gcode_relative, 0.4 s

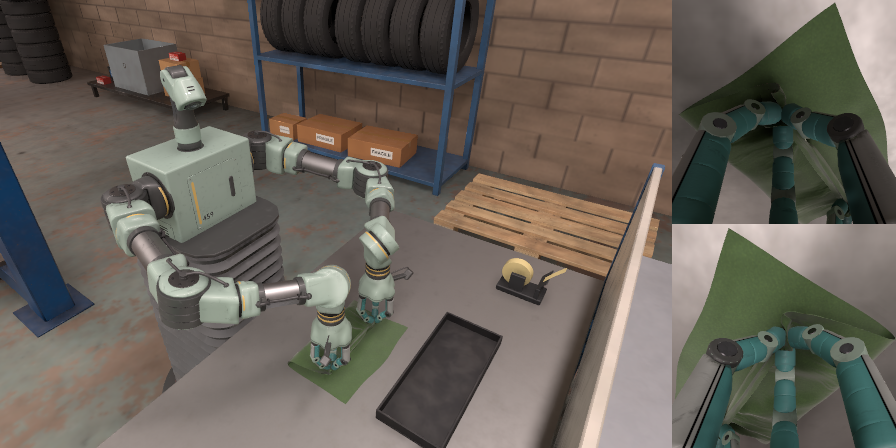R 565 -100 37, -1 0 -100, -100 1 1, 1, tips 0 -6 147, 7 6 146, -8 6 147. L 567 83 38, 0 0 -100, 100 0 0, 2, tips 0 6 146, 8 -6 146, -9 -6 146. Base. Camera 984 -627 854, -51 67 -54, 80 60 -1

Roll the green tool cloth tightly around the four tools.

T1 G91 G1 X6.4 Y-0.1 Z-3.6 A0.0 B0.0 C0.0 S39.2
T1 M100 (thumb) 0.0 -33.0 9.3
T1 M100 (index) 31.8 17.8 15.0
T1 M100 (middle) -31.5 18.4 15.1
T2 G91 G1 X6.1 Y-0.2 Z-3.7 A0.0 B0.0 C0.0 S38.9
T2 M100 (thumb) 0.0 31.6 9.6
T2 M100 (index) 30.7 -18.1 15.3
T2 M100 (middle) -30.5 -17.6 14.9
